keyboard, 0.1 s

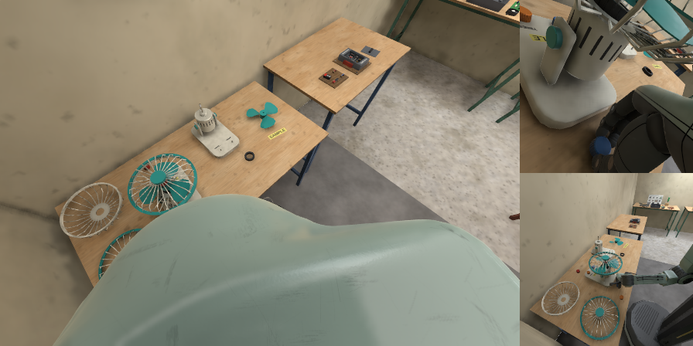R -312 894 205, 0 100 0, 39 0 92, 21, tips 19 35 148, 31 76 150, 8 74 149, -13 49 73. Base. Camera 915, 0 89 46, 100 0 0

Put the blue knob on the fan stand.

> d8 r9 s6 k1 e1 l1 x15
